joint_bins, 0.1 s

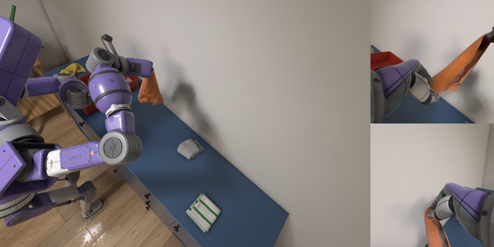R joints 149 44 -90 110 59 -91 133, 586 -149 461, 66 35 -67, 54 -84 10, 0, tips 14 42 125, 17 52 126, 6 45 63, -10 43 56. L joints 88 10 -66 126 1 -107 135, 500 -96 274, 57 -66 -49, -75 -66 0, 15, tips 15 -26 124, 15 -68 125, 7 -44 74, -10 -40 66. Torso joints 419. Base. Camera 180 -614 1000, 49 26 -83, 67 -73 16

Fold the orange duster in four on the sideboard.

128 128 128 128 128 128 128 0 128 128 128 128 128 128 128 128 128 128 128 128 131 126 130 123 132 131 125 22 127 135 130 127 121 130 128 128 131 128 128 129 128 128 128 128
